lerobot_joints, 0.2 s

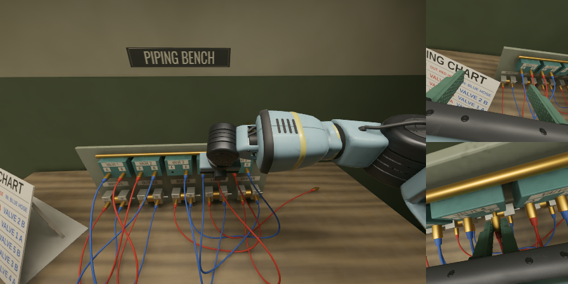R joints 124 17 -99 100 73 -78 84, 539 -16 1069, 49 3 -87, 4 -100 -1, 15. L joints 81 129 -45 124 121 -41 -5, 359 515 1252, 83 -9 -55, -11 -99 0, 110. Torso joints 462. Base. Camera 167 0 1406, 87 0 -49, 0 -100 0
{"right_j1.pos": 123.7, "right_j2.pos": 16.8, "right_j3.pos": -98.6, "right_j4.pos": 99.8, "right_j5.pos": 73.4, "right_j6.pos": -78.2, "right_j7.pos": 83.6, "right_grip.pos": 13, "left_j1.pos": 80.8, "left_j2.pos": 129.4, "left_j3.pos": -45.3, "left_j4.pos": 123.6, "left_j5.pos": 120.8, "left_j6.pos": -40.6, "left_j7.pos": -4.9, "left_grip.pos": 100, "t1.pos": 462.5, "forward.pos": 0.0, "left.pos": 0.0, "turn_left.pos": 0.0}

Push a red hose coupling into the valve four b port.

{"right_j1.pos": 123.4, "right_j2.pos": 16.5, "right_j3.pos": -98.7, "right_j4.pos": 98.0, "right_j5.pos": 73.0, "right_j6.pos": -77.6, "right_j7.pos": 82.5, "right_grip.pos": 0, "left_j1.pos": 80.5, "left_j2.pos": 129.2, "left_j3.pos": -45.1, "left_j4.pos": 123.4, "left_j5.pos": 120.7, "left_j6.pos": -40.6, "left_j7.pos": -4.8, "left_grip.pos": 100, "t1.pos": 462.4, "forward.pos": 0.2, "left.pos": 0.0, "turn_left.pos": 0.0}
